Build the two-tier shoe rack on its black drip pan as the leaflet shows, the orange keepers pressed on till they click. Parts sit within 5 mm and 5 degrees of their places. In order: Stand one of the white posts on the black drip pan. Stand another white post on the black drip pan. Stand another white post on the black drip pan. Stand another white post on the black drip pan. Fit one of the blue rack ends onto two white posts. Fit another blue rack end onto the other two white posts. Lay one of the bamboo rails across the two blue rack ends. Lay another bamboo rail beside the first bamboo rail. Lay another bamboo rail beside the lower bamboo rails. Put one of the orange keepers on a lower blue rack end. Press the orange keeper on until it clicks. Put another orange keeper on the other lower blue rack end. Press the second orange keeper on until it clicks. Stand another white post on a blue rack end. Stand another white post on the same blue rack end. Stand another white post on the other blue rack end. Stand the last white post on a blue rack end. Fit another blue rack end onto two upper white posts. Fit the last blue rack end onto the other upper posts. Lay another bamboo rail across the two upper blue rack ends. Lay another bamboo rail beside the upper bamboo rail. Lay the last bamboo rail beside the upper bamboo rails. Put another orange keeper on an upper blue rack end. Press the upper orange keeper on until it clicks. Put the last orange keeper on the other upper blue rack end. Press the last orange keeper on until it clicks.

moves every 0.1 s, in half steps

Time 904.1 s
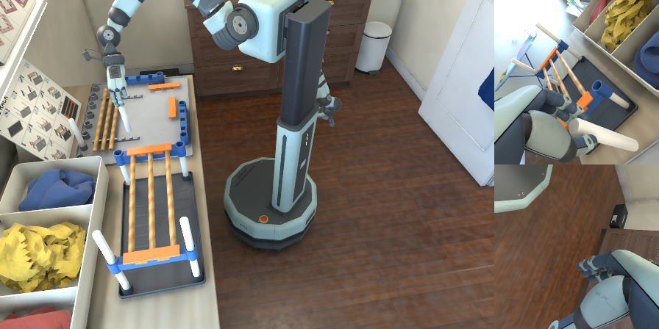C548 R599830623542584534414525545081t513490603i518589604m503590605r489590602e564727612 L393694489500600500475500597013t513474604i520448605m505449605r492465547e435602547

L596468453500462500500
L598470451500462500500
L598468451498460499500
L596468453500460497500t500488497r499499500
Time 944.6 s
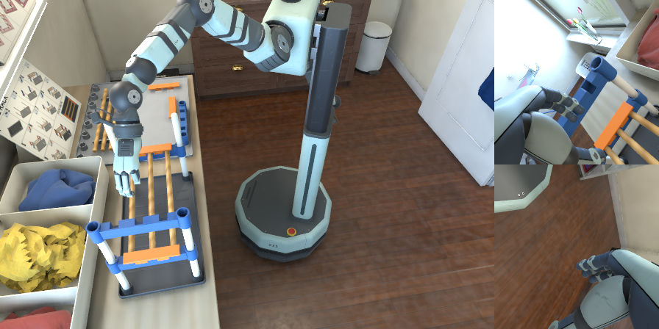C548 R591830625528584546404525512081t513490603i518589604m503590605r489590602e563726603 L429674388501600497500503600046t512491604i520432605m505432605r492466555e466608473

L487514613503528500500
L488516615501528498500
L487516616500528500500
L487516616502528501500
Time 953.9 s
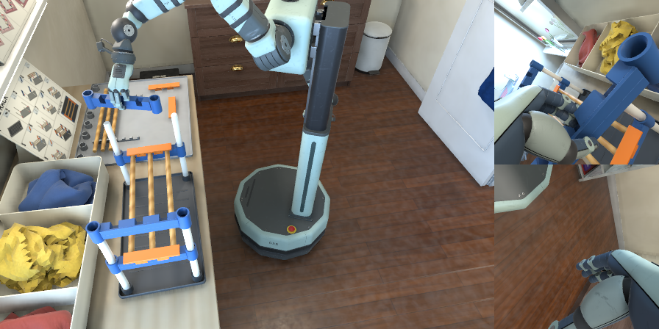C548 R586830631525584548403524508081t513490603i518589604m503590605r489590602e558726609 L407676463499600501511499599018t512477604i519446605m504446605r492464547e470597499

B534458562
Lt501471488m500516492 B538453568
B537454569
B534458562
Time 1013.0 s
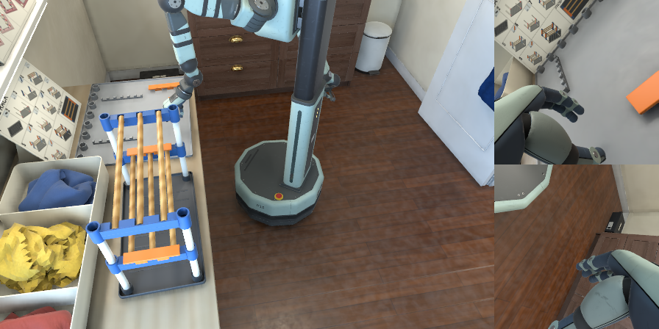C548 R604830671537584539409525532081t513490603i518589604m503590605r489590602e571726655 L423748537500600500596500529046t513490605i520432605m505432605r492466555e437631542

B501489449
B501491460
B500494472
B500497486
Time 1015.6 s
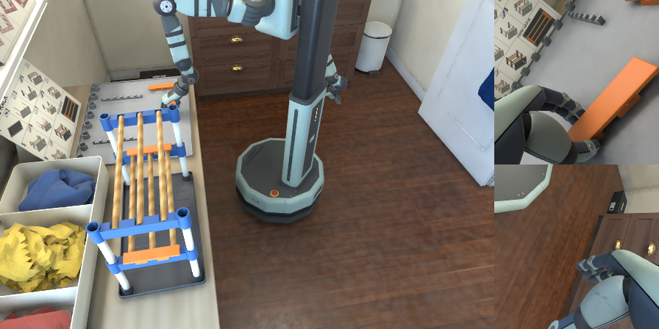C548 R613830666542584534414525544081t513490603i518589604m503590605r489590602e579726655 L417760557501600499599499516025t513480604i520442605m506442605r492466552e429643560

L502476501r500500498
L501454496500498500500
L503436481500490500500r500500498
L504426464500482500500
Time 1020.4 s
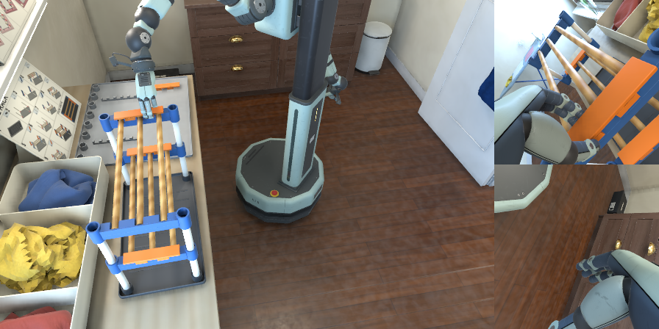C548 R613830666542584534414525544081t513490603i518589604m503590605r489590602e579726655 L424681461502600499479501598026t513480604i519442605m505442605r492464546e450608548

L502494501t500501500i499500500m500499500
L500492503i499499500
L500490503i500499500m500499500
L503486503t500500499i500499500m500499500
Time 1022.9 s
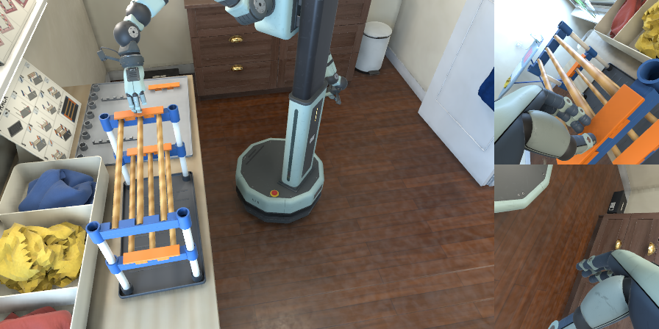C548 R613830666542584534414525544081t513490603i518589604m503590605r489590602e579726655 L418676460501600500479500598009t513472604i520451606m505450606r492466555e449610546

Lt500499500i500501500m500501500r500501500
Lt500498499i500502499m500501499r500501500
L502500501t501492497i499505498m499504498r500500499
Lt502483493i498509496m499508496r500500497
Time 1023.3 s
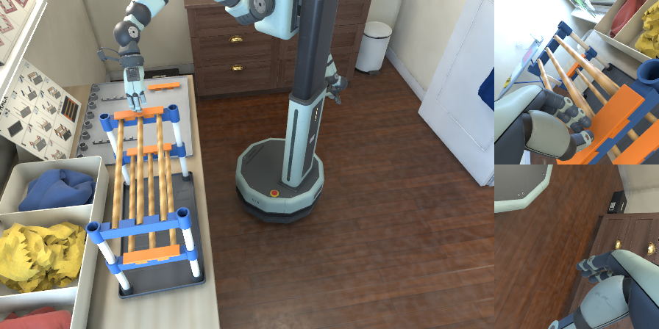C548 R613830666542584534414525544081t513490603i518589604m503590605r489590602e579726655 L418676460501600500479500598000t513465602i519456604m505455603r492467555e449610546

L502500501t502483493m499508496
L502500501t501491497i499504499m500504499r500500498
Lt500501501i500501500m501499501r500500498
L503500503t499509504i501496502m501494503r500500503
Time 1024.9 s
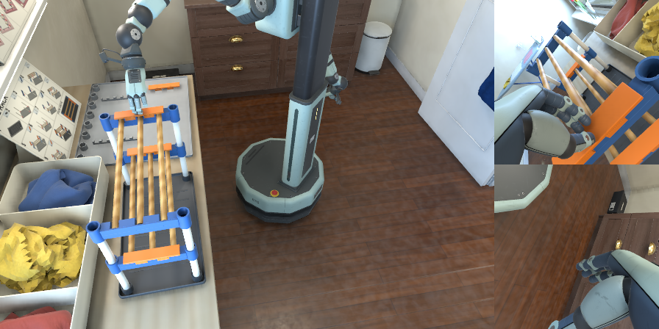C548 R614830666541584534414525544081t513490603i518589604m503590605r489590602e579726655 L418678460499600498479501598006t512470604i520452605m505452605r492467555e449611546

hold
Lm500499501
Lm500498501
hold
L501540498t502499500
L501546498i500499501
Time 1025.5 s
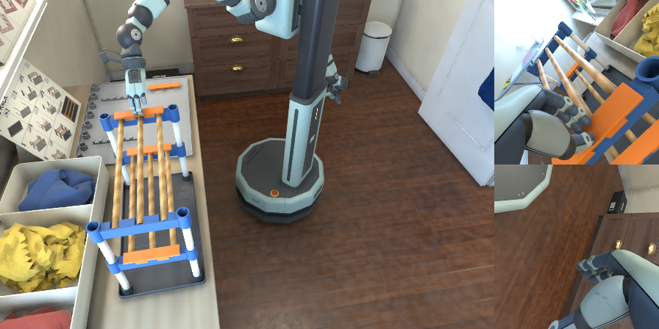C548 R614830666541585534414525544081t513490603i518589604m503590605r489590602e579726655 L418678460499600498479502598006t512471604i520452605m505452605r492467555e449611545

L500548500m500497501
L500548500m500498501
hold
Lm500498501
Lt502500501
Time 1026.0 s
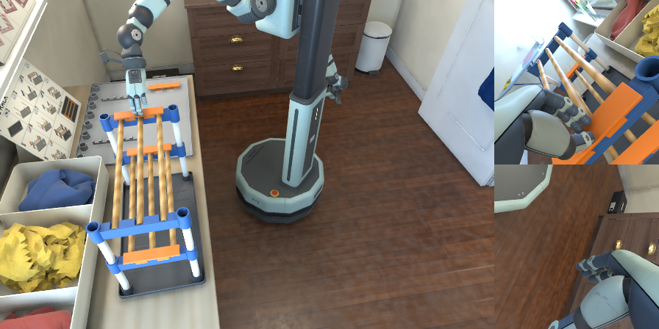C548 R614830666541585534414525544081t513490603i518589604m503590605r489590602e579726655 L418678460499600497479502598006t512470604i520451606m505451605r492467555e448611545

L502524501505500497500t502505501i500496500m500494501
L502486504501500498500t502510501i500491500m500489501
L497462516t502515501i500486500m500485501
L494456539499500502500t501516500i500486500m500486500
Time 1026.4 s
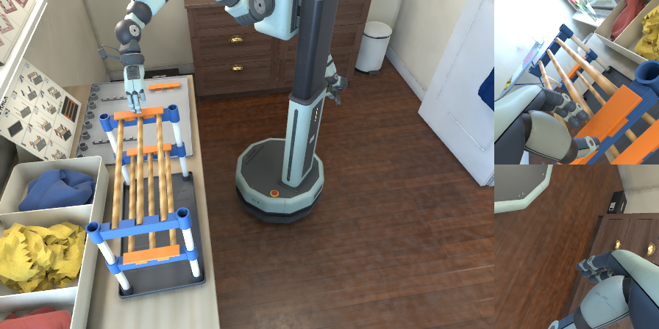C548 R613830666542584534414525544081t513490603i518589604m503590605r489590602e579727655 L417676460499600498479502598023t514478605i520443606m505441606r492467555e450608548

L494480570t499511499i500490499m500491499
L492506595t498508499i500493499m500495499
L485528602i500496500
L481542604t499502500
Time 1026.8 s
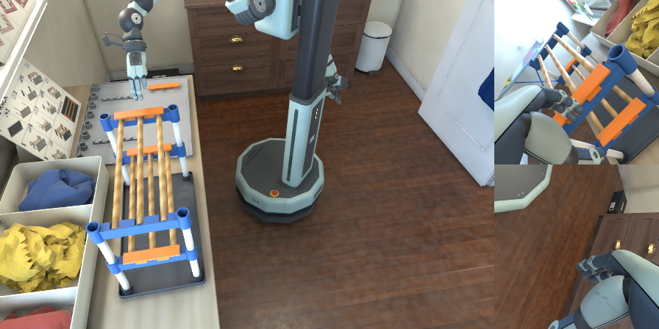C548 R614830666542584534414525544081t513490603i518589604m503590605r489590602e579727655 L415676478498600497479502598045t513490604i520432605m505432605r492467555e450603560

L481550601501500498500e486500567
L485554599
L487554601501502498500
L487554601
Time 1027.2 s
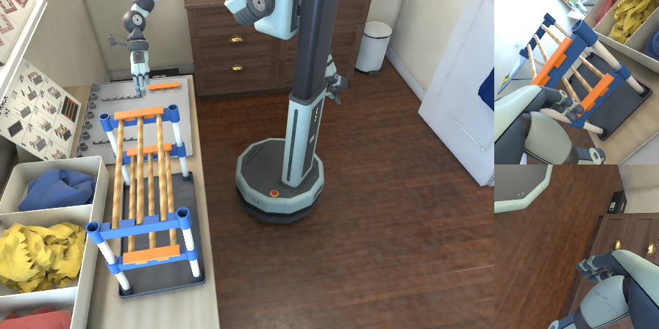C548 R613830666542584534414525544081t513490603i518589604m503590605r489590602e579727655 L411688501499600498480502598046t512490604i520431605m505432605r492467555e447603573

L485556599
L486558598
L486556598
L485556599
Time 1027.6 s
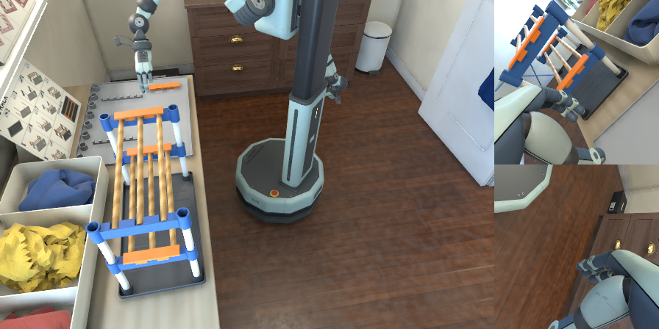C548 R613830666542584534414525544081t513490603i518589604m503590605r489590602e579727655 L407700521500600498480502598046t512490604i520431605m505432605r492467555e445606584

L485556597501500498500
L485556597
L486556598
L486558598
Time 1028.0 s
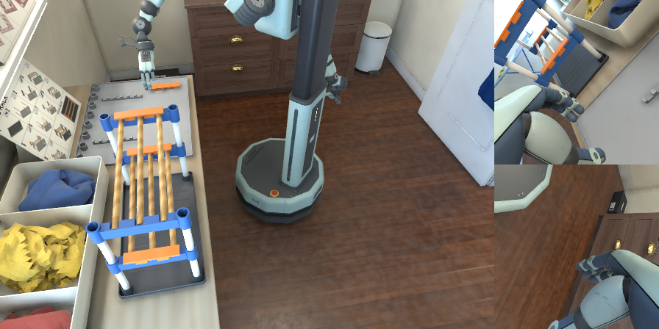C548 R613830666542584534414525544081t513490603i518589604m503590605r489590602e579726655 L404712541500600498480502598046t512490604i520431605m505432605r492467555e442612593

L486556598503502500500
L488556596
L488556596
L488558596
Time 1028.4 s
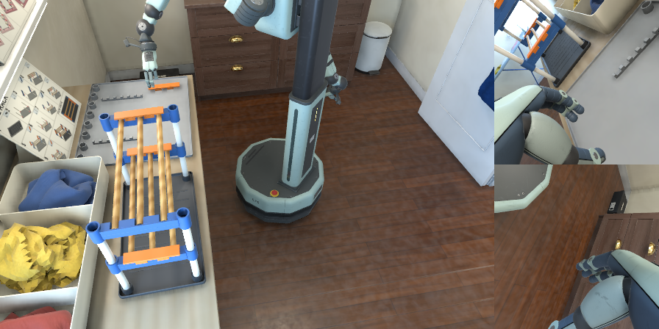C548 R613830666542584534414525544081t513490603i518589604m503590605r489590602e579726655 L401723559501600499481501598046t512490604i520431605m505432605r492467555e440620601

L486558598
L485556597
L485556597
L486556595501500498500
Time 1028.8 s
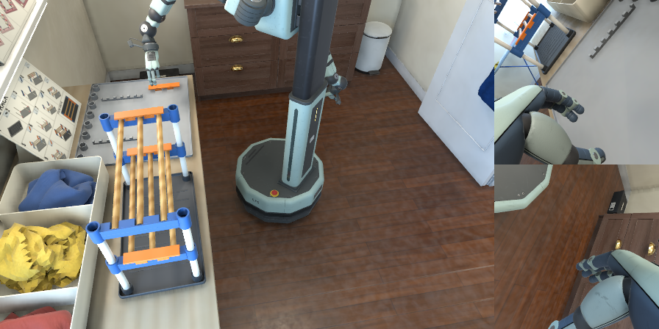C548 R613830666542584534414525544081t513490603i518589604m503590605r489590602e579726655 L397737582501600499481501598046t512490604i520431605m505432605r492467555e439632610

L487556594
L488552589
L490544575
L492532556
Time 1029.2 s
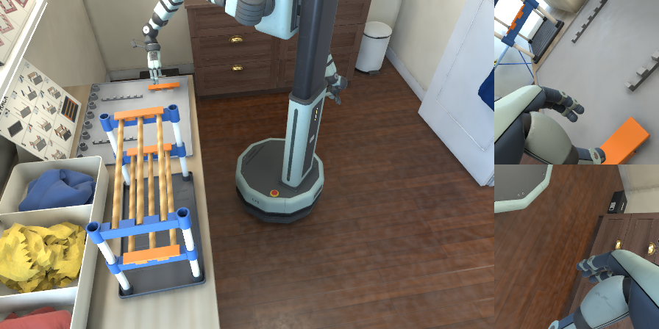C548 R613830666542584534414525544081t513490603i518589604m503590605r489590602e579726655 L394747599502600499481501598046t512490604i520431605m505432605r492467555e440646617

L496520533
L500508513503502500500
hold
hold
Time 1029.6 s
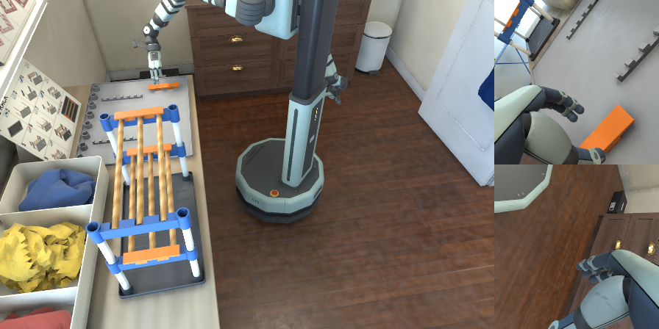C548 R613830666542584534414525544081t513490603i518589604m503590605r489590602e579726655 L394749602502600500482500598046t512490604i520431605m505432605r492467555e440650618

hold
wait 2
L500498497
hold
hold
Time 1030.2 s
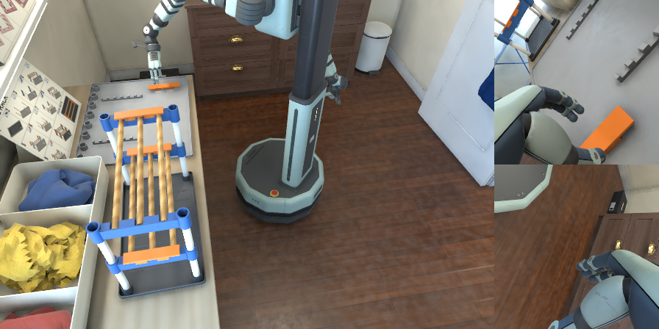C548 R613830666542584534414525544081t513490603i518589604m503590605r489590602e579726655 L394749602502600500482500598046t512490604i520431605m505432605r492467555e440650618

L503500497
hold
L501502498t500497500i500502500m500501500
L504512498499500502500t500494500i500505500m500505500
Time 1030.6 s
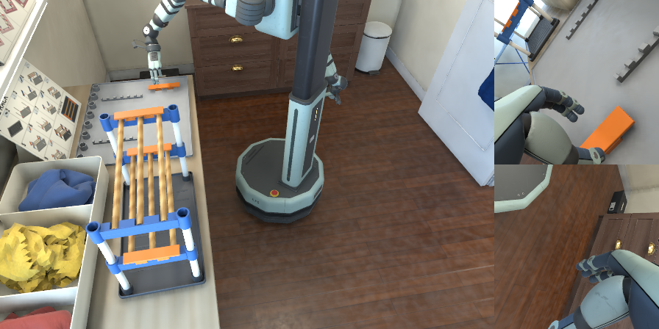C548 R613830666542584534414525544081t513490603i518589604m503590605r489590602e579726655 L394749601502600500482500598044t513489604i520432605m505432605r492467555e440650618

L505526497i500505500
L504540498500500503500t500496500i500505500m500505500
L501546498t500496500i500505500m500505500
L501540498i500505500m500505500
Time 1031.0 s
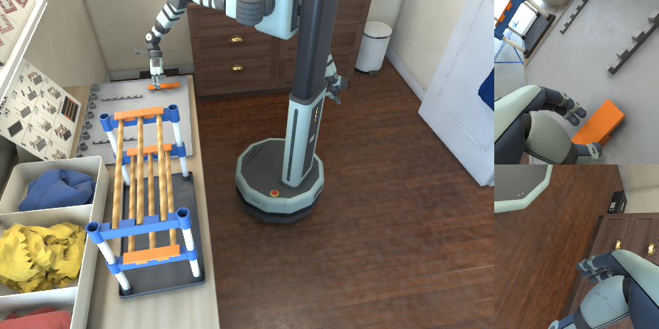C548 R613830666542584534414525544081t513490603i518589604m503590605r489590602e579726655 L394758601500600500482500598032t513483604i520439605m505439605r492467555e439657617

L501526498t500496500i500505500m500505500
L501512498t500496500i500505500m500505500
Lt500501500i500501500m500500501
Lt501490498i499504499m500504499r500499499
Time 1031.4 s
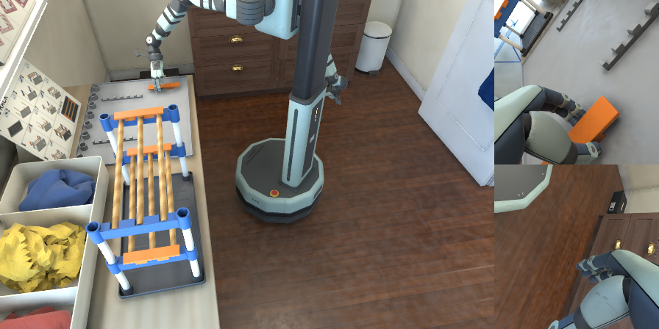C548 R613830666542584534414525544081t513490603i518589604m503590605r489590602e579726655 L394760601500600500482500598028t513482604i520442605m505442606r492466555e439660617

Lt502479494i499509497m500509496r500500498
Lt503472490i498513496m499513494r500500497
hold
Lt502473491i498514496m499513495r500500498
Li499514496r500500498
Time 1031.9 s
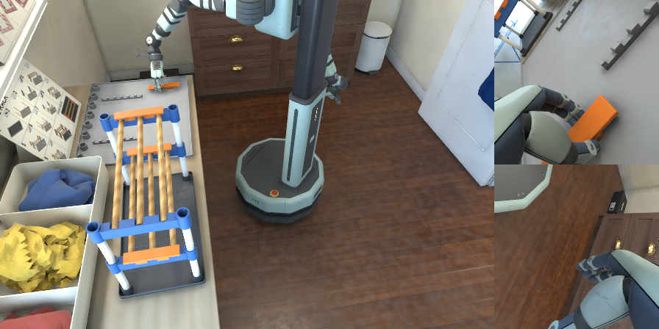C548 R613830666542584534414525544081t513490603i518589604m503590605r489590602e579726655 L394760601500600500482500598025t513480604i519442605m505443605r492466552e439660617

L503496500r500500498
L501476498
L498452496r500500498
L494432485500504500500
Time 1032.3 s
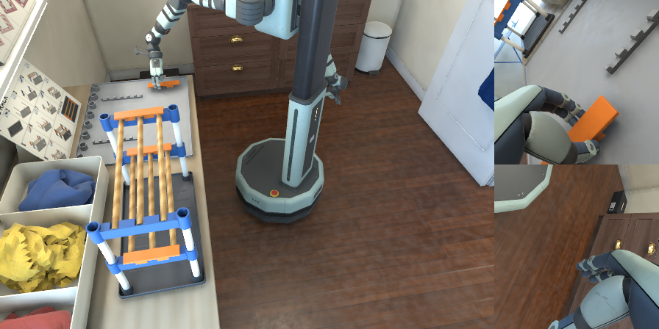C548 R613830666542584534414525544081t513490603i518589604m503590605r489590602e579726655 L394757601500600500482500598025t512481604i520443605m505443605r492466550e439656617

L489422473500508500500
L478414458499512502500r500499499e507426495
L471410447499514502500e508428491
L469410440500514500500e507434485
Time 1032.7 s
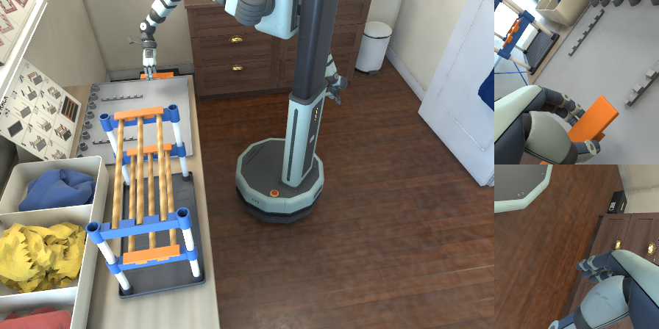C548 R613830666542584534414525544081t513490603i518589604m503590605r489590602e579726654 L390739593499600500489500599025t512481604i520443605m505443605r492466548e440641616

L467410439500516500500r500499499e508436481
L469410440500516500500
L469408440500516500500
L469410440498516499500
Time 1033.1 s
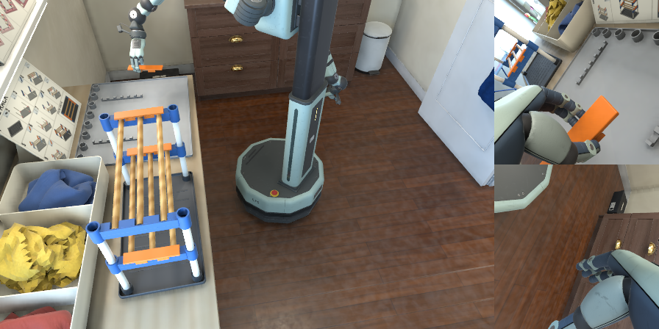C548 R613830666542584534414525544081t513490603i518589604m503590605r489590602e579726655 L383720581500600500501500600025t512481604i520443605m505443605r492465547e442628611

L469410440500516500500
L469410440500516500500
L469410440499516502500
L468408442499516502500
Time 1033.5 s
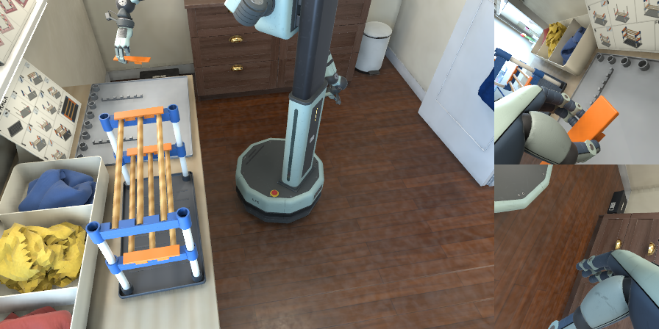C548 R613830666542584534414525544081t513490603i518589604m503590605r489590602e579726655 L377704570500600500511500599025t512481604i520443605m505443605r492465547e443619606

L469408443500514500500
L470410442500514500500
L470412442500516500500
L472414443499516502500
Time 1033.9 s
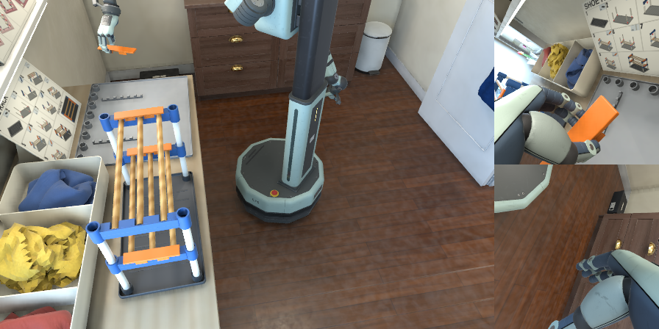C548 R613830666542584534414525544081t513490603i518589604m503590605r489590602e579726655 L369684557500600500523500597025t512481604i520443605m505443605r492465547e444612599

L475420448499514502500
L481438461500510500500
L486456473502508501500
L494476485
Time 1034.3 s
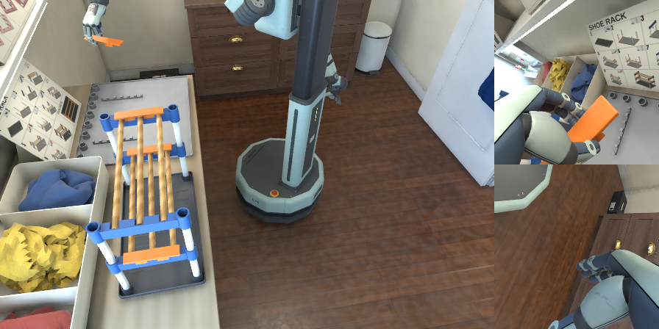C548 R613830666542584534414525544081t513490603i518589604m503590605r489590602e579726655 L364671548500600500531500595025t512481604i520443605m505443605r492465547e444610592

hold
hold
hold
hold
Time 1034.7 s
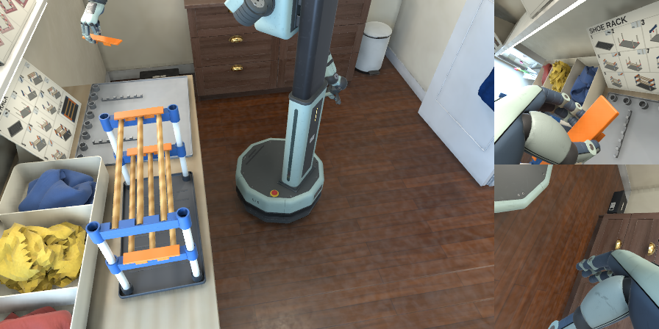C548 R613830666542584534414525544081t513490603i518589604m503590605r489590602e579726655 L364670548499600500532500595025t512481604i520443605m505443605r492465547e444609592

hold
L504498501
L506498502
hold
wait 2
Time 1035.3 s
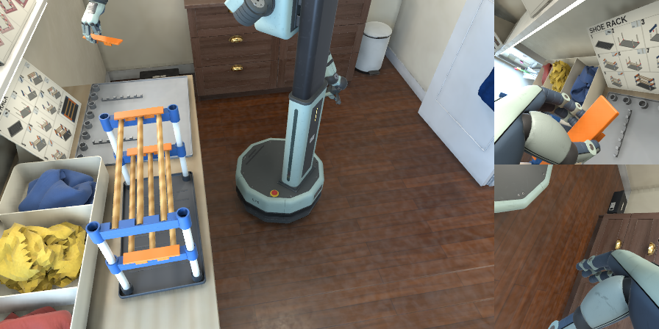C548 R613830666542584534414525544081t513490603i518589604m503590605r489590602e579726655 L364670548499600501531500595025t512481604i520443605m505443605r492465547e444609592

B500502503
B500508512
B499517524
B499527537
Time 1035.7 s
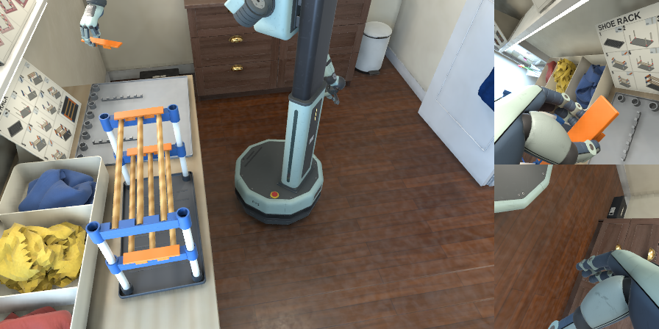C548 R609830666540585535412525540081t513490603i518589604m503590605r489590602e576726653 L365669538499600500527500596025t512481604i520443605m505443605r492465547e443609586

B498536549
B497542560
L499502492 B496548568
B496552575
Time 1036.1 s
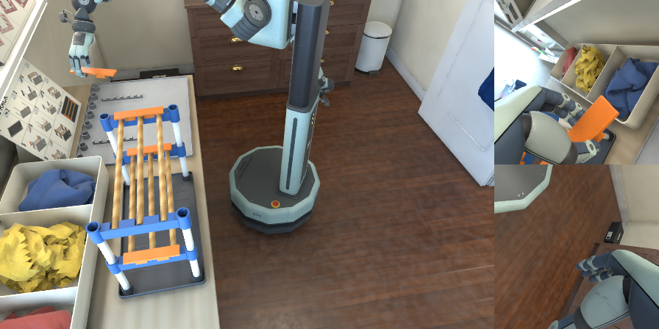C548 R588830660533584542406525524081t513490603i518589604m503590605r489590602e560726643 L372670490499600500510500600025t512481604i520443605m505443605r492465547e440609555

B495555578
B495556580
B495556580
B495554577
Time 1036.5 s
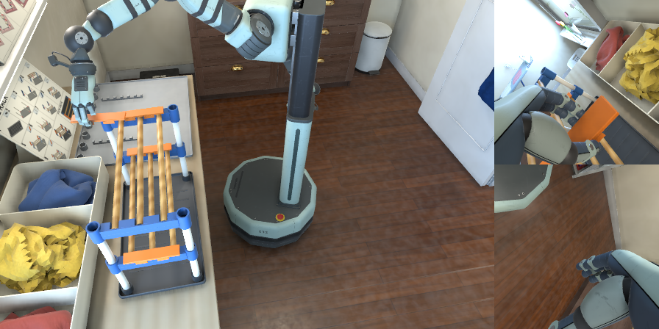C548 R565830648523584549403525502081t513490603i518589604m503590605r489590602e541726625 L393670432499600500487500599025t512481604i520443605m505443605r492465547e445609512

B495550571
B496545564
B497538555
B498530544
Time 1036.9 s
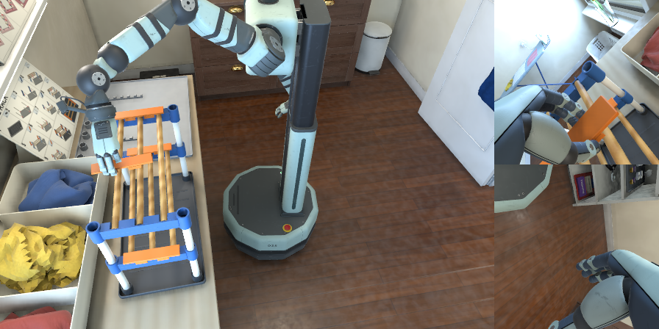C548 R550830635514584552404525485081t513490603i518589604m503590605r489590602e530726607 L418670392499600500469499595025t512481604i520443605m505443605r492465547e456609479

B499522531
L501496508498500499500 B500513518
hold
L501496506
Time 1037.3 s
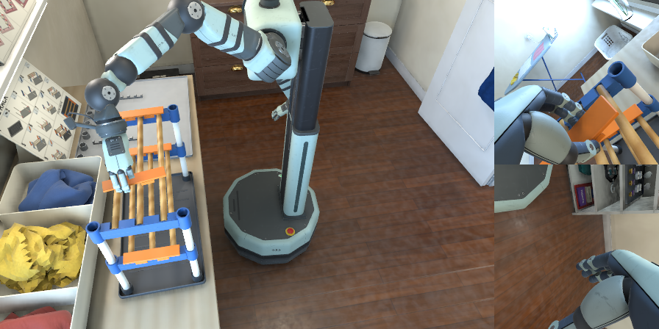C548 R546830631511584553405525480081t513490603i518589604m503590605r489590602e526726601 L426670382499600500465500594025t512481604i520443605m505443605r492465547e461609468

hold
hold
hold
hold
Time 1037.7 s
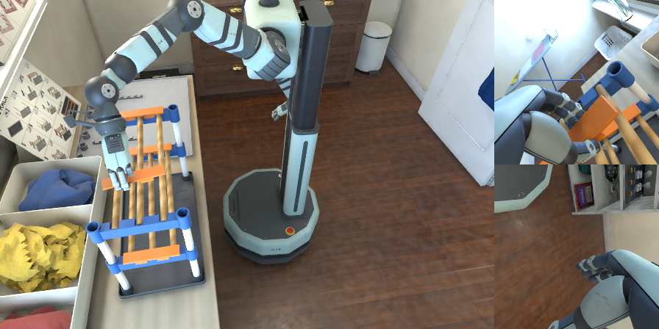C548 R546830631511584553405525480081t513490603i518589604m503590605r489590602e526726601 L426670383500600500465500594025t512481604i520443605m505443605r492465547e460609468

hold
hold
hold
L507502479500506500500
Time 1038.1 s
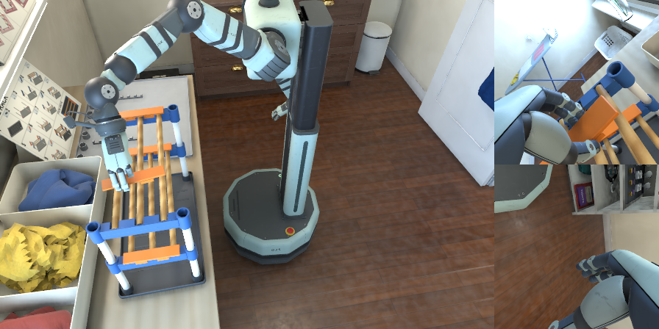C548 R546830631511584553405525480081t513490603i518589604m503590605r489590602e526726601 L425670383500600500465500594025t512481604i520443605m505443605r492465547e460609468

L513510453500510500500
L519518427500516500500
L519520417500518500500
L517516426501516498500
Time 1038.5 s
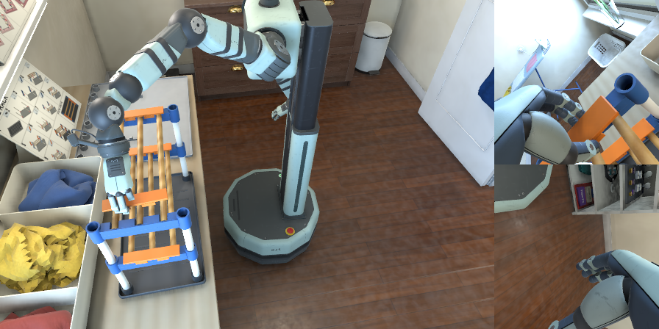C548 R546830631511584553405525480081t513490603i518589604m503590605r489590602e526726601 L429674368500600500476500597025t512481604i520443605m505443605r492465547e462614457

L513510446500512500500
L508504475
hold
hold
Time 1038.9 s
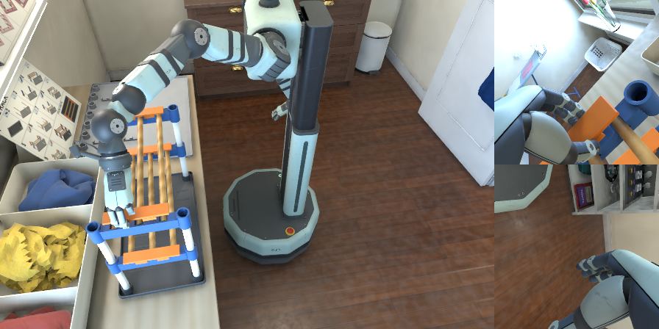C548 R546830631511584553405525480081t513490603i518589604m503590605r489590602e526726601 L430675363500600500480500598025t512481604i520443605m505443605r492465547e464617451

L502496504
hold
L503508500498502499500
L503518503496502499500
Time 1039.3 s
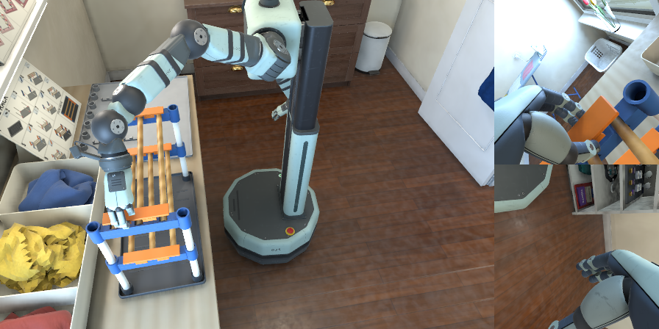C548 R546830631511584553405525480081t513490603i518589604m503590605r489590602e526726601 L430676362501600500481500598025t512481604i520443605m505443605r492465547e464617451

L502522504
L502520504
L503516503
L503514503
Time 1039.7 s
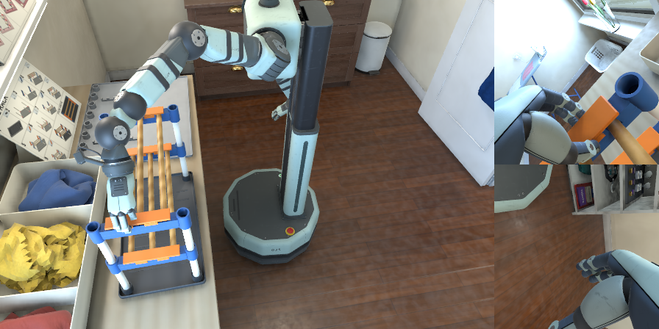C548 R546830631511584553405525480081t513490603i518589604m503590605r489590602e526726601 L430681363501600498481502598025t512481604i520443605m505443605r492465547e462619451

L503508503
hold
hold
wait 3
L500494503
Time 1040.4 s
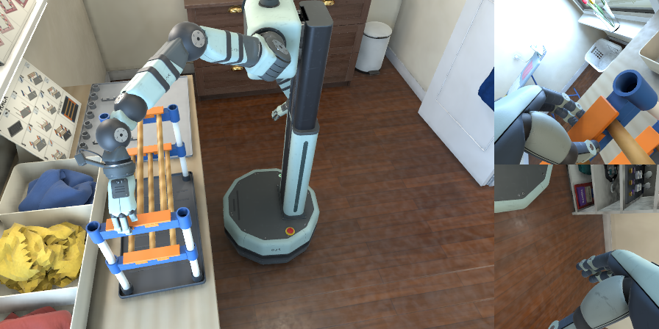C548 R546830631511584553405525480081t513490603i518589604m503590605r489590602e526726601 L430682363501600498481502598025t512481604i520443605m505443605r492465547e462619451

Lt501473490m500513495r500499499
hold
hold
Lt501486497i499507499m500507498
